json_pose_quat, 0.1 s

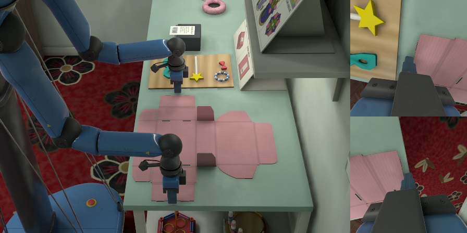R 502 -293 26, 0 -10 -99, 0 -99 10, 0. L 506 281 25, 0 10 -99, -1 -99 -10, 0. Base. Camera 580 -1298 1279, -4 75 -66, 100 3 -3
{"right": {"position": [0.502, -0.293, 0.026], "rotation": [0.051, 0.999, -0.002, -0.001], "gripper": 0.000}, "left": {"position": [0.506, 0.281, 0.025], "rotation": [0.051, -0.999, 0.005, -0.002], "gripper": 0.000}, "base": [0.000, 0.000, 0.000]}

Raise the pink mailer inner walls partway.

{"right": {"position": [0.500, -0.291, 0.013]}, "left": {"position": [0.505, 0.278, 0.013]}}
